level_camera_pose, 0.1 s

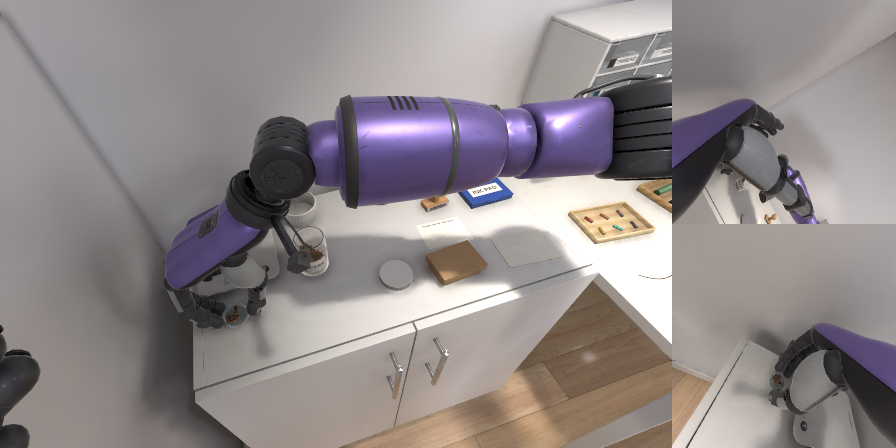R -231 562 320, 0 100 0, -99 0 -15, 41, tips 27 46 218, 42 113 220, 11 112 220, -17 72 103, -38 71 93. L -108 136 5, 50 -14 85, 86 0 -50, 168, tips 26 18 216, 37 -182 218, 7 -183 219, -22 -184 213, -49 -181 180. Camera 595, -5 73 68, 100 6 0
R442640330500600500401500485041t500500500i500500500m500500500r500500500l500500500 L473534251550486585586500450168t500500500i500500500m500500500r500500500l500500500

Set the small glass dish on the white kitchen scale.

R442637330500600499401500485026t500507499i500498500m500496499r500501499l501500500
